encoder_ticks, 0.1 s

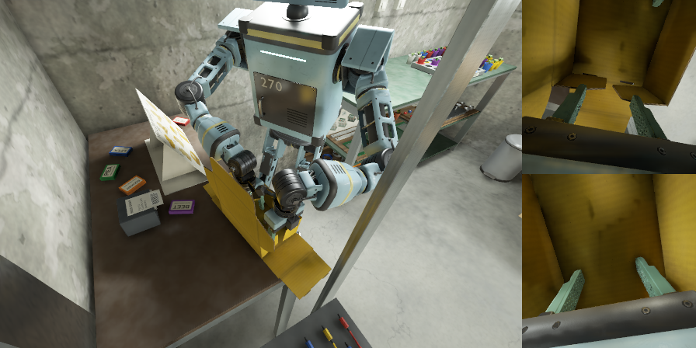R joints 84 2 -105 77 73 -58 9, 432 85 17, 7 22 -97, 95 -32 0, 77. L joints 62 35 -52 89 61 -100 -68, 488 231 90, -5 -5 -100, -94 33 3, 66. Torso joints 496. Base. Camera 870 388 719, -62 -38 -69, -54 84 2
3005,2076,857,2920,2874,1387,2147,77,2753,2442,1452,3061,2740,914,1275,66,496,0,0,2048

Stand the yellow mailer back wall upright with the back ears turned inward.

2992,2071,850,2896,2873,1396,2138,78,2744,2427,1443,3071,2731,918,1297,62,494,0,0,2048
